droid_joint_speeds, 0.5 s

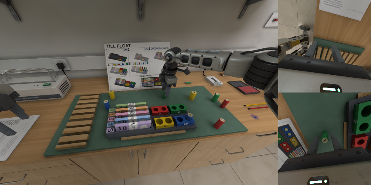R joints 92 34 -101 72 -85 82 -52, 547 -219 65, 0 0 -100, -100 1 0, 41. L joints 128 79 -122 117 98 -92 -55, 358 360 146, 0 0 -100, 100 -1 0, 48. Torso joints 433. Base. Camera 124 -11 435, 76 -10 -65, -13 -99 0

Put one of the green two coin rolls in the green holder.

[0.00, 0.00, 0.00, 0.00, 0.00, 0.00, 0.00, 0.99, 0.00, 0.00, 0.00, 0.00, 0.00, 0.00, 0.00, 0.56, 0.000, 0.000, 0.000, 0.000]
